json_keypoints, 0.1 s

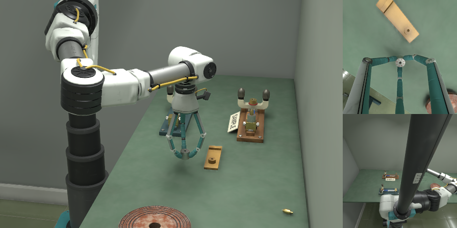R 386 -294 57, 0 0 -100, 17 -98 0, 21, tips 0 -16 198, 15 9 199, -15 9 199. Base. Camera 448 -1691 795, -7 91 -40, 100 7 -1
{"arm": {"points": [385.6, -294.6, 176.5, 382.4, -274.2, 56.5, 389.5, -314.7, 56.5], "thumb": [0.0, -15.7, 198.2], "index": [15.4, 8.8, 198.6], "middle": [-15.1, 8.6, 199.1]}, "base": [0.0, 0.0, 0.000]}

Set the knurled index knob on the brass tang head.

{"arm": {"points": [370.7, -224.8, 190.3, 361.5, -215.1, 70.3, 380.1, -233.7, 70.3], "thumb": [0.0, -3.1, 193.6], "index": [-3.0, -1.8, 190.9], "middle": [4.8, -3.4, 191.0]}, "base": [0.0, -0.2, 0.000]}
